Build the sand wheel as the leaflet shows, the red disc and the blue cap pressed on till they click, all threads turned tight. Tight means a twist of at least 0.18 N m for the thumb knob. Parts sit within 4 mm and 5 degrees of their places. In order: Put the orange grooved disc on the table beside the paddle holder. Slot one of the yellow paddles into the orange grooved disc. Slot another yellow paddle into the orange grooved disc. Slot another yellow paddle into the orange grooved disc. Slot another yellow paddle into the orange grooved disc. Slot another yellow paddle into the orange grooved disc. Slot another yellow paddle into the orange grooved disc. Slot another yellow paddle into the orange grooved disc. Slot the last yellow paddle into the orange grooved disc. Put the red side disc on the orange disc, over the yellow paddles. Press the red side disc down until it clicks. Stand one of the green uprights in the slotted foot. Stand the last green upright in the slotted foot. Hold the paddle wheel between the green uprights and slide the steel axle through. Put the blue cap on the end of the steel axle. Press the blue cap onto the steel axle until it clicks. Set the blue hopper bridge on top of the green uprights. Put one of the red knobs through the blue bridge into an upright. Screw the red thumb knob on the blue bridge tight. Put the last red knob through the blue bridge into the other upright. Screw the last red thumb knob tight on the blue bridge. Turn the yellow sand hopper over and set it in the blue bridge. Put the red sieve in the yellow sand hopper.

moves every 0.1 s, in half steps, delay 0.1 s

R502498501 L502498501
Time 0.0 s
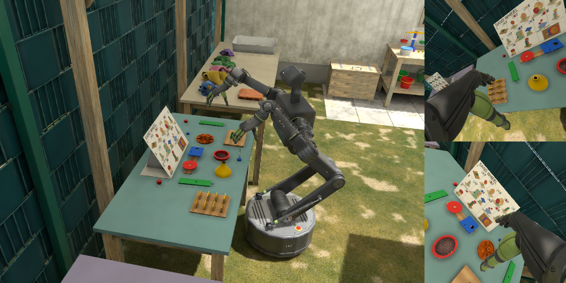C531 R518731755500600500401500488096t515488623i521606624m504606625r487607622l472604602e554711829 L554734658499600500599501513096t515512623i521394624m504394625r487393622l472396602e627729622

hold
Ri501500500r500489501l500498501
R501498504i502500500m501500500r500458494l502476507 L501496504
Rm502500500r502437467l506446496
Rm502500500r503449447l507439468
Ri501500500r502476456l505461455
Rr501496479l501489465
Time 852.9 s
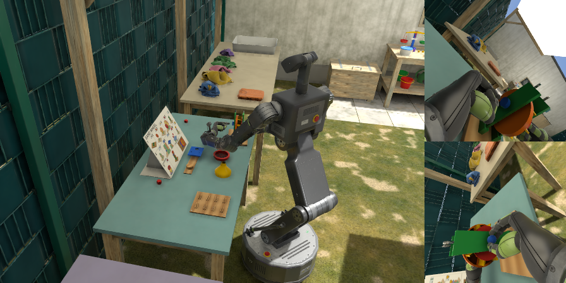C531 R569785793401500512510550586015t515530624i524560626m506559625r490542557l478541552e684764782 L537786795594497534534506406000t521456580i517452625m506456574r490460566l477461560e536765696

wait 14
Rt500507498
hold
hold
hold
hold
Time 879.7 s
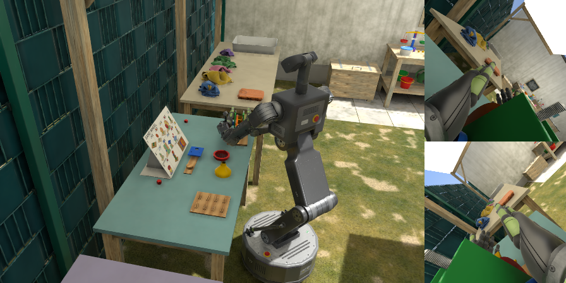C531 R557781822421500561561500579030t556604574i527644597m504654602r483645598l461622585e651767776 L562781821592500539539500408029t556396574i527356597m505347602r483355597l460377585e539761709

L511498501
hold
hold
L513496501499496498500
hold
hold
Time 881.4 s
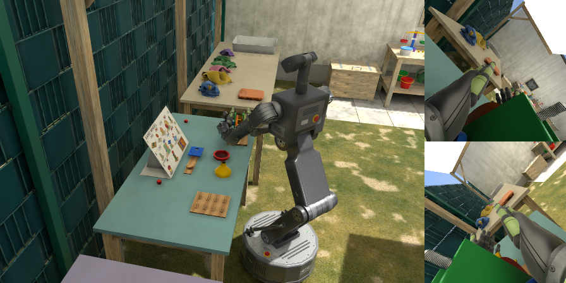C531 R557781822421499561561500579030t556604574i527644597m504654602r483645598l461622585e651767776 L562781820593499538538500407029t556396574i527356597m505347602r483355597l460377585e539761709

hold
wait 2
R493494498 L515498502
hold
L515498500500492500500
hold
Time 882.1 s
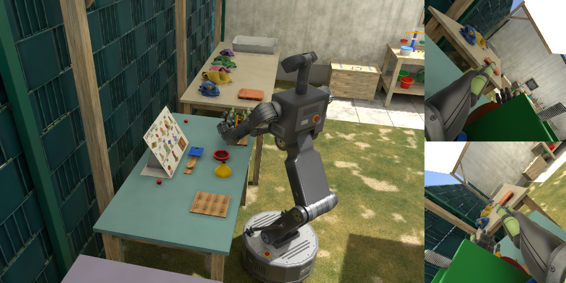C531 R557781822421500561561500579030t556604574i527644597m504654602r483645598l461622585e651767776 L562781821593500538538500407029t556396574i527356597m505347602r483355597l460377585e539761709

L515498502
hold
L517498502
hold
hold
hold
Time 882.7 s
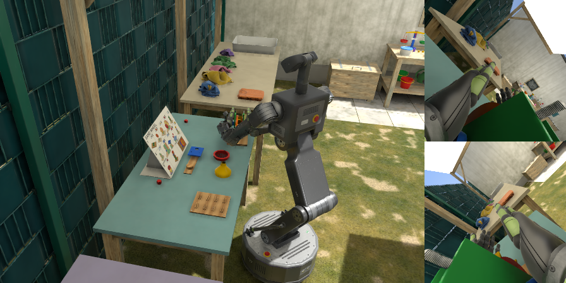C531 R557781822421500561561500579030t556604574i527644597m504654602r483645598l461622585e651767776 L562781820592500538538500408029t556396574i527356597m505347602r483355597l460377585e539761709

hold
hold
R493494498501510502500
hold
hold
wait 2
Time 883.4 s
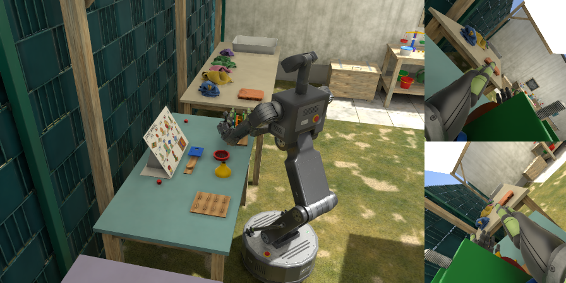C531 R557781822421500561561500579030t556604574i527644597m504654602r483645598l461622585e651767776 L562781820593500538538500407029t556396574i527356597m505347602r483355597l460377585e539761709

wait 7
R491494498 L518498504499492498500
hold
hold
hold
R491494498
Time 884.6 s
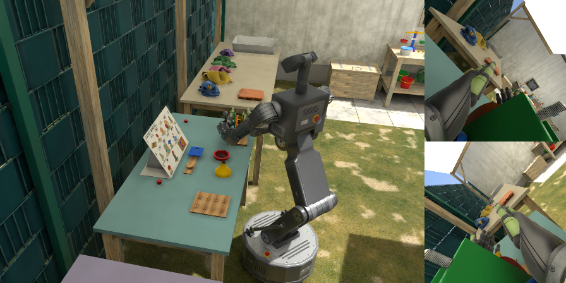C531 R557781822421500561561500579030t556604574i527644597m504654602r483645598l461622585e651767776 L562782820592500538538500408029t556396574i527356597m505347602r483355597l460377585e539761709

hold
L519498503e504506493
Le502506493
hold
hold
hold
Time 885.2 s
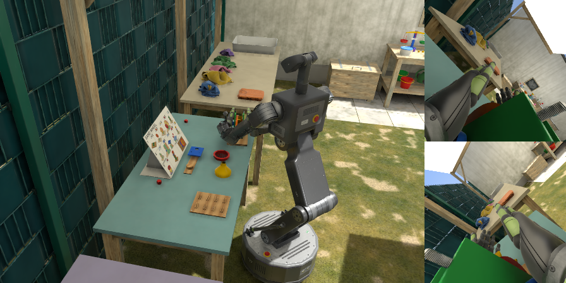C531 R557781822421500561561500579030t556604574i527644597m504654602r483645598l461622585e651767776 L562782821593500538538500407029t556396574i527356597m505347602r483355597l460377585e538760709

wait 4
R489494499499512502500
hold
L519496503499490498500
R492494500501510504500
L521498503
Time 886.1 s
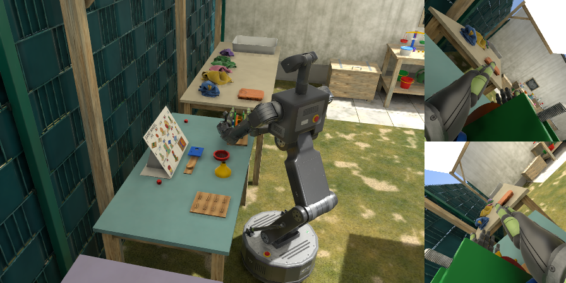C531 R557781822421500561561500579030t556604574i527644597m504654602r483645598l461622585e651767776 L562781821593500538538500407029t556396574i527356597m505347602r483355597l460377585e538760709

hold
R489492499 L521498503
hold
hold
hold
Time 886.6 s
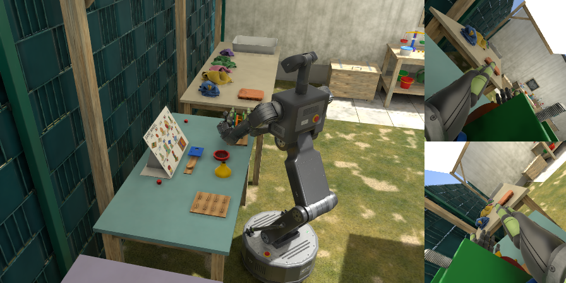C531 R557781822421500561561500579030t556604574i527644597m504654602r483645598l461622585e651767776 L562781820592500538538500408029t556396574i527356597m505347602r483355597l460377585e538760709

hold
R490494501
R490494501501514504500 L522498504499488498500
hold
L522500504501488498500
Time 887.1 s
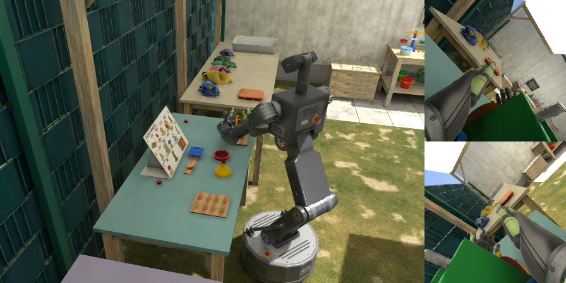C531 R557781822421500561561501579030t556604574i527644597m504654602r483645598l461622585e651767776 L562781821592500539539500408029t556396574i527356597m505347602r483355597l460377585e538760709

hold
R489494499501514502500 L520498505499488498500
L520498505499486498500
hold
hold
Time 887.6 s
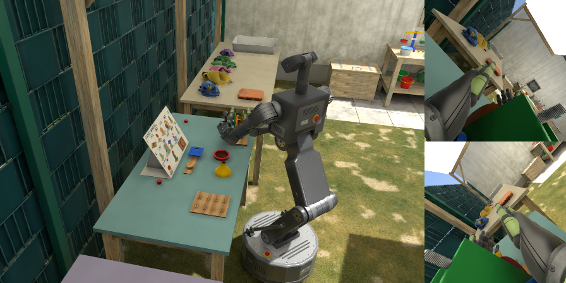C531 R557781822422500562562500578030t556604574i527644597m504654602r483645598l461622585e651767776 L561782821592500540540500408029t556396574i527356597m505347602r483355597l460377585e538761708

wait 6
R489494499501512504500 L521498503
R491494498 L519498503
R492494500501510504500 L518498504501490498500
L518498504499492498500
R494494500501510502500 L515498502
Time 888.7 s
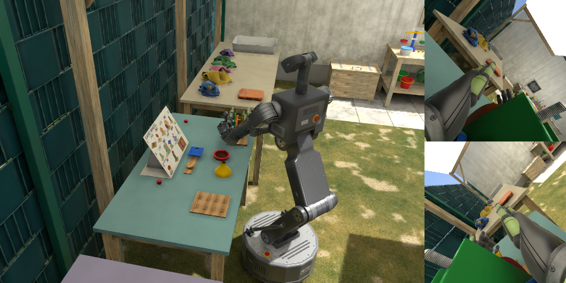C531 R557781822421500562562501579030t556604574i527644597m504654602r483645598l461622585e651767776 L561782821591500540540500409029t556396574i527356597m505347602r483355597l460377585e538761708

L513498503500492500500
R495496497501508502500
L513496503
L511496501499494498500
hold
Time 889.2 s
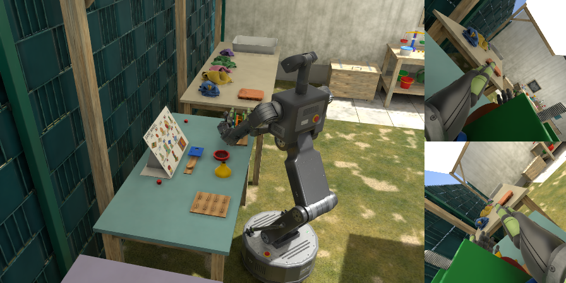C531 R557781822421500562562501579030t556604574i527644597m504654602r483645598l461622585e651767776 L561782821591500541541500409029t556396574i527356597m505347602r483355597l460377585e538761708

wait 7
R495496497
R495496497501506502500 L511498501
hold
R497496497
R498496499500504500500 L509498502500496500500
R498496499
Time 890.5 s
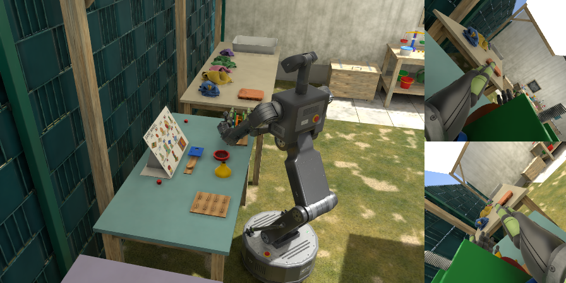C531 R557781822421500562562501579030t556604574i527644597m504654602r483645598l461622585e651767776 L561782821591500540540499409029t556396574i527356597m505347602r483355597l460377585e538761708

L506496500500496500500
R499496498501504502500 L504496499
hold
hold
R499498498 L504498499500498500500
hold
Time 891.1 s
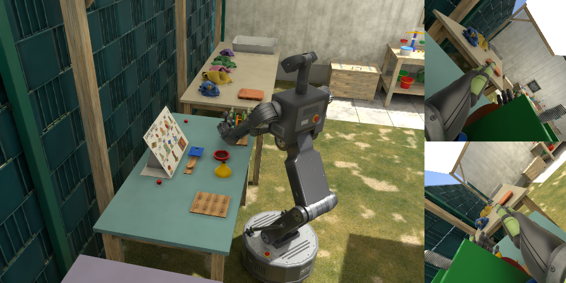C531 R557781822421500562562501579030t556604574i527644597m504654602r483645598l461622585e651767776 L561782821591500540540500409029t556396574i527356597m505347602r483355597l460377585e538761708

hold
hold
hold
R503498497 L500496500
R509498495 L494496502
R517498493 L490498503
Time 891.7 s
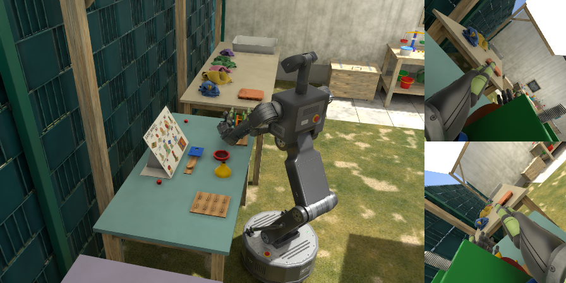C531 R557781822422500562562501578030t556604574i527644597m504654602r483645598l461622585e651767776 L561781821592500540540500408029t556396574i527356597m505347602r483355597l460377585e538760708

R524498489500500500500e518500506 L490498501
R522498475501498502500e519502503
R515500457501496504500
R506502436501496504500
R500500423501494504500
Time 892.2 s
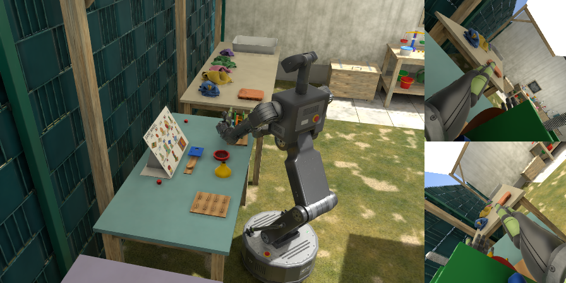C531 R562781816421499561561501579030t556604574i527644597m504654602r483645598l461622585e656769775 L559781822591500541541500409029t556396574i527356597m505347602r483355597l460377585e538760709

R500500423498490507500e507514480
R505502432492484508500e518510491
R518504452482476509500e545504507
R530506467473470509500e570496521
R538504479468464511500e585486533
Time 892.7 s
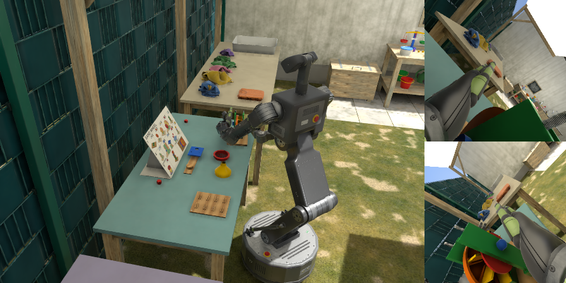C531 R563782798414498551550511586030t556604574i527644597m504654602r483645598l461622585e661772771 L559782821591500541541499409029t556396574i527356597m505347602r483355597l460377585e538760709

R541504485463462510500e591474540
R541504489463462510500
R534504489467466509500
R527504491475474507500
R517502493483482505500
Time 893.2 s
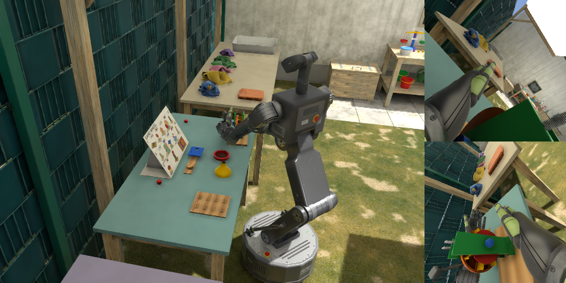C531 R572784793402501520518543588030t556604574i527644597m504654602r483645598l461622585e684765781 L559781822591500541541499409029t556396574i527356597m505347602r483355597l460377585e538760709

R507500496
hold
hold
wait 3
L499496496
hold
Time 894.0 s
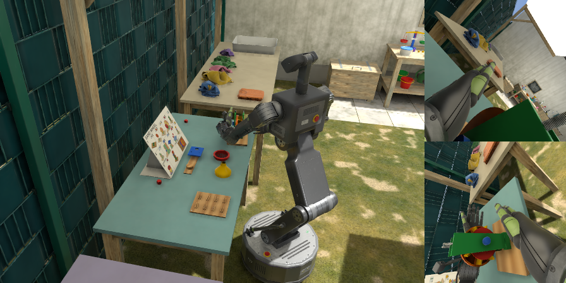C531 R574785792401500512510550586030t556604574i527644597m504654602r483645598l461622585e689762783 L559781822591500541541499409029t556396574i527356597m505347602r483355597l460377585e538760709

hold
hold
Rt503498501i500498502m500499500 L501498498
Rt518481511i499490510m501493506r500491508l500499502
Rt521453529i498479519m501479516r502455523l502479515
Rt501425543i498471522m502468520r505411506l511437514
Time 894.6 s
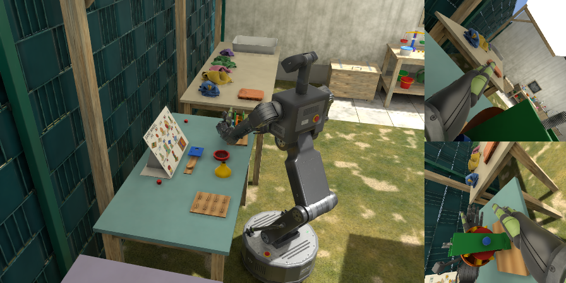C531 R574785792401500512510550586034t566594581i526638603m505649606r483639603l461622586e689762783 L559781821591500541541499409029t556396574i527356597m505347602r483355597l460377585e538760709

Rt458411540i498472518m501462516r507409463l517421484
Rt441427523m501473508r506443451l513443461
Rt456456505l510478462
Rt481480497l505498482
Rt491493498r500500494
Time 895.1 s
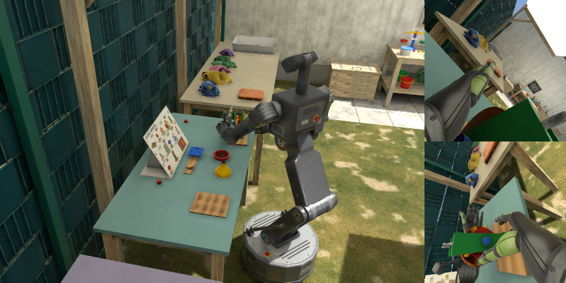C531 R574785792401500512510550586096t522492625i524606624m506607625r490540572l478539563e689762783 L559781821591500541541499409029t556396574i527356597m505347602r483355597l460377585e538760709

Rr500500495l501500498
Rt496512501i500484502m500488500
R499498498t499511501i500484501r500500498
R496498499t500512501i500486501m500489500
R494498500t500511500i500490500m500488500
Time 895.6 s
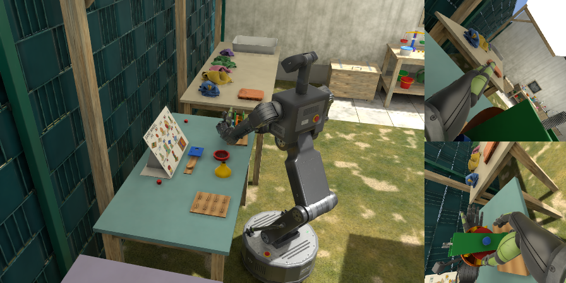C531 R574785792401500512510550586080t515499625i524591626m506596625r490540566l479539560e689762783 L559781821591500541541499409029t556396574i527356597m505347602r483355597l460377585e538760709

R492498500t500511500i500488500m500488500
R489498499t500511500i500490500m500488500
R489498499501500502500t500510500i500489500m500488500
R492498500t500510500i500495500m500488500
R494498500t500509500i500494500m500495500
